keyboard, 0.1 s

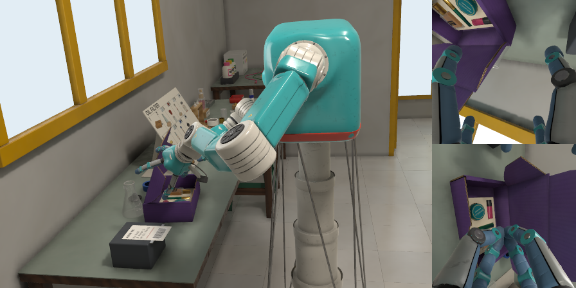R -96 509 1433, -79 57 -20, -49 -40 77, 1, tips 0 -7 123, 7 0 124, 0 7 123, -7 0 124. L -196 493 1277, -59 60 54, 12 73 -68, 126, tips 0 71 123, 72 0 123, 0 -73 123, -73 0 123. Base. Camera 685, -3 31 95, 100 8 0

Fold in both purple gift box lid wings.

R> x1 L> a11 r9 w17 e1 l2
